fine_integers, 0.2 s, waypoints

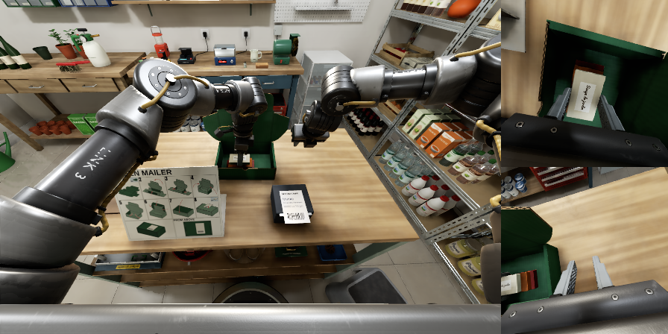R 625 -195 994, 50 -1 -87, 0 -100 1, 30. L 617 42 922, -1 11 -99, 100 -1 -1, 49. Base. Head 0 49. Camera 130 0 1419, 66 0 -75, 0 -100 0
62545,-19534,99438,30305,-12,8063,3044,61688,4244,92191,-21734,-21557,-1077,4864,0,0,0,-3,8482

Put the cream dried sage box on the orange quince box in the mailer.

62483,-19550,99475,30301,-12,8073,3044,61584,4211,91429,-21763,-21566,-1101,4275,2,-1,-1,-8,8470
